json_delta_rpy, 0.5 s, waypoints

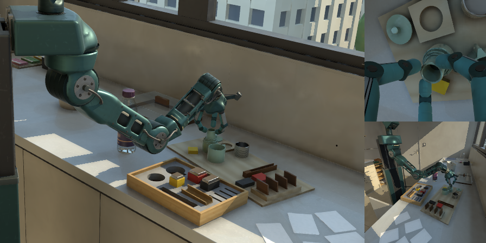R 625 327 964, 19 28 -94, -53 -78 -34, 27, tips 0 -15 148, 21 12 152, -22 13 152. Base. Camera -145 -1353 1663, 34 87 -35, 94 -34 7

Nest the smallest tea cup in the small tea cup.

{"arm": {"position": {"x": -0.7, "y": -0.3, "z": -13.0}, "rotation": {"roll": 0.2, "pitch": -0.1, "yaw": -0.5}, "grip": 0.08, "thumb": {"thumb_x": 0.0, "thumb_y": 0.2, "thumb_z": -0.1}, "index": {"index_x": -11.6, "index_y": -7.2, "index_z": -5.2}, "middle": {"middle_x": 11.6, "middle_y": -7.2, "middle_z": -5.2}}, "base": {"forward": 0.1, "left": 0.0, "turn_left": 0.0}}
